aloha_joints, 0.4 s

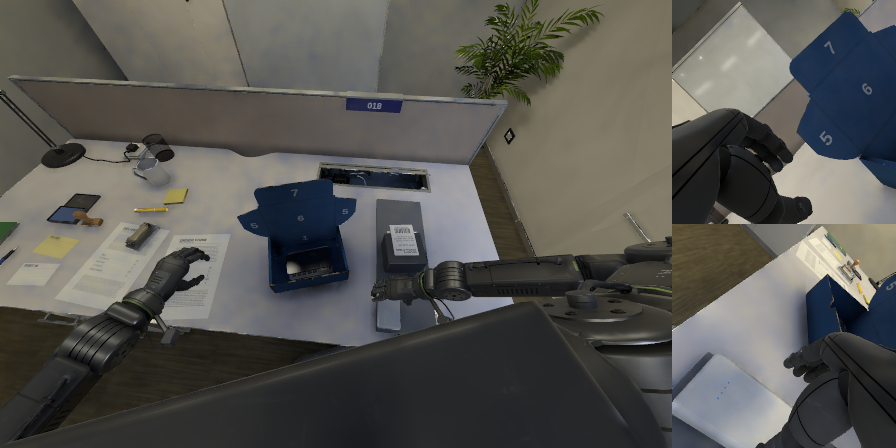R joints 25 76 -86 124 41 -17 -7, 251 -211 805, 1 1 -100, 38 93 1, 81, tips 12 -9 103, 17 88 105, 3 88 105, -10 88 102, -24 87 86. L joints -39 57 6 133 26 -15 22, 394 243 961, 47 -24 -85, -75 39 -53, 33, tips 13 -16 105, 17 -62 105, 4 -62 105, -10 -63 102, -23 -64 91. Torso joints 801. Base. Camera 120 -17 1459, 54 -13 -83, -23 -97 0
[-0.675, 1.003, 0.097, 2.318, 0.451, -0.260, 0.376, 0.41, 0.013, -0.016, 0.105, 0.017, -0.062, 0.105, 0.004, -0.062, 0.105, -0.010, -0.063, 0.102, -0.023, -0.064, 0.091, 0.433, 1.329, -1.495, 2.158, 0.720, -0.292, -0.115, 1.00, 0.012, -0.009, 0.103, 0.017, 0.088, 0.105, 0.003, 0.088, 0.105, -0.010, 0.088, 0.102, -0.024, 0.087, 0.086, 0.801, 0.000, 0.000, 0.000]

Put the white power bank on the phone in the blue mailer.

[-0.674, 1.003, 0.096, 2.317, 0.451, -0.260, 0.376, 0.41, 0.013, -0.016, 0.104, 0.017, -0.062, 0.105, 0.004, -0.062, 0.105, -0.010, -0.062, 0.102, -0.023, -0.064, 0.091, 0.498, 1.294, -1.570, 2.100, 0.848, -0.278, -0.271, 1.00, 0.012, -0.009, 0.103, 0.017, 0.088, 0.105, 0.004, 0.087, 0.105, -0.010, 0.089, 0.102, -0.024, 0.087, 0.086, 0.801, 0.000, 0.000, 0.000]
